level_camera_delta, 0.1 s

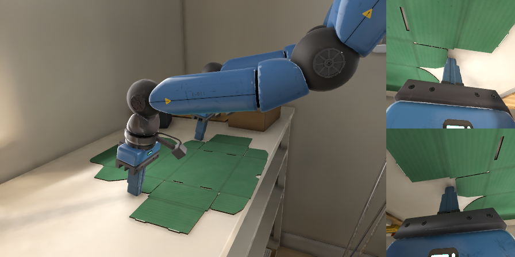R 11 327 878, -22 97 11, -42 0 -91, 0. L -146 327 543, -22 97 10, -42 0 -91, 0. Base. Camera 342, -1 32 95, 100 3 0

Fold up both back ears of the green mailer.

R496501493499500500501 L503502506500500499500 B500500500
